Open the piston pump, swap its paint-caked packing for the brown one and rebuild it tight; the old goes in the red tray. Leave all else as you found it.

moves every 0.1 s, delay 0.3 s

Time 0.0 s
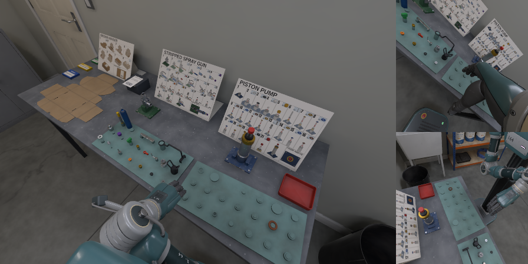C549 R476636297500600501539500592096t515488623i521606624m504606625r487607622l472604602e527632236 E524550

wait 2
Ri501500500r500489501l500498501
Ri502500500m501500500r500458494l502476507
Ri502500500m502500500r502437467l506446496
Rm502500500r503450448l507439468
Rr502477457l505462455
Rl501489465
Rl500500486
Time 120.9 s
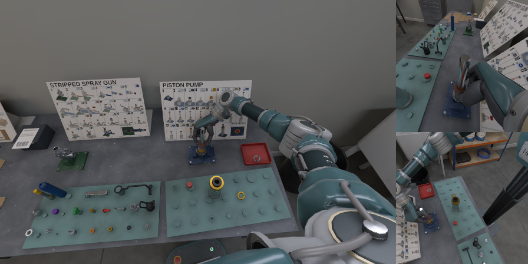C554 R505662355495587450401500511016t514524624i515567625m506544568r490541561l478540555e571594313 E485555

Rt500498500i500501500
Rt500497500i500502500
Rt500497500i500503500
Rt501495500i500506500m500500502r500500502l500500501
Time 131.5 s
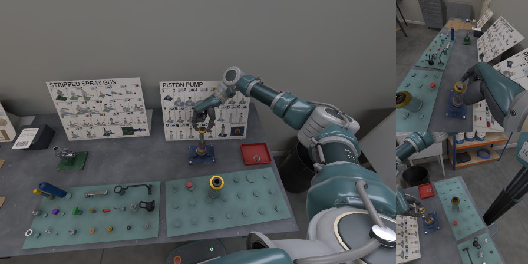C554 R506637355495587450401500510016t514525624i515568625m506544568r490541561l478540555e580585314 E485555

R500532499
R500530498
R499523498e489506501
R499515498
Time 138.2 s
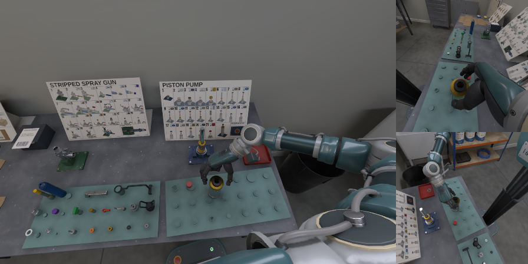C554 R519658308495586450401500511063t515507624i523585625m506584625r490540566l479539559e606584290 E485555

R499505499t500504500i500497500m500498500r500501498l500500498
R499503499t500502500i500499500r500500501l500500501
Rt500501500m501500500r500500501l500500501
Rt500499500m500501500l500500501
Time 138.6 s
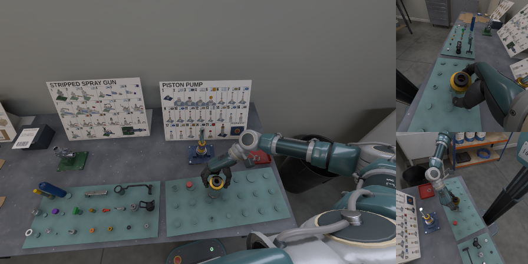C554 R519664309495587450401500511056t515511624i523582625m506582625r490540566l479539559e604586290 E485555

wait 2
Rt500503500i501497500m500496500
Rt500505500i501495500m500495500
Rt500505500i500495500m500495500
R500500499t500504500i500495500m500495500
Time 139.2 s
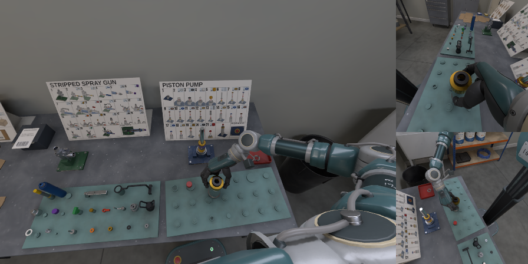C554 R519664309495587450401500511054t515512624i523580625m506581625r490540566l479539560e604587290 E485555

Rt500504500i500495500m500495500
Rt500504500i500499500m500499500
Rt500499500i500499500
R500500498t501517496i499491498m500491497r500500498l500500499
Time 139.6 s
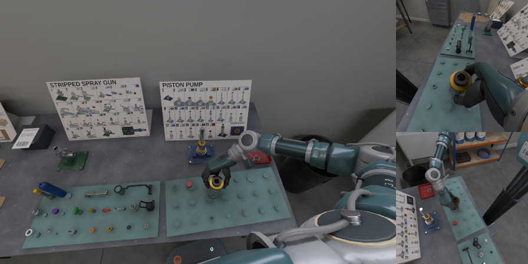C554 R519664309495587450401500511042t515518624i524575626m506575626r490540566l479539560e604587290 E485555

Rt503533490i498482496m499482494r500500497l501500497
Rt505543483i497476493m499478491
R499498498r500500497l501501497
R499492499t505542483i497476493m500478492r500500497
R499484499r500500497l500500498
R498471500r500500497l500500498
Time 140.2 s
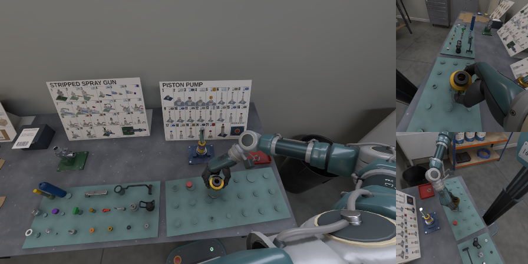C554 R519665309495587450401500511038t514521624i524574625m505573625r490540563l479539557e605587290 E485555

R498461500e509479502
R498450501r500501497l500501498
R498444501
R498442500
